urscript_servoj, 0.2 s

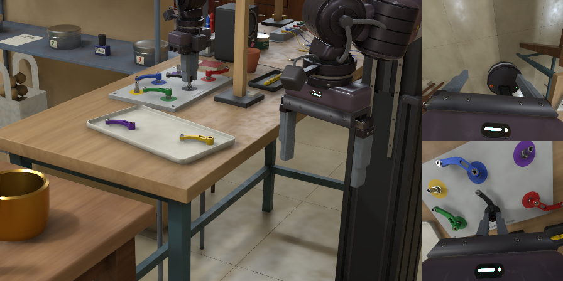R joints -3 87 -98 90 11 -3 0, 12 -528 46, 0 0 -100, -100 0 0, 15. L joints 8 -7 14 92 -47 -102 33, 472 217 182, 0 0 -100, 0 -100 0, 110. Torso joints 944. Base. Camera 1220 732 578, -66 -65 -38, -70 71 2
servoj([-0.0509, 1.5222, -1.7130, 1.5720, 0.1936, -0.0551, -0.0058]) # right
rq_move(221) # right
servoj([0.1451, -0.1274, 0.2443, 1.6088, -0.8146, -1.7871, 0.5766]) # left
rq_move(0) # left
set_torso([0.944])
set_base([0.000, 0.000, 0.0000])

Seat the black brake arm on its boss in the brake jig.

servoj([-0.0520, 1.4999, -1.7108, 1.5472, 0.1923, -0.0542, -0.0023]) # right
rq_move(255) # right
set_base([0.000, 0.000, 0.0001])
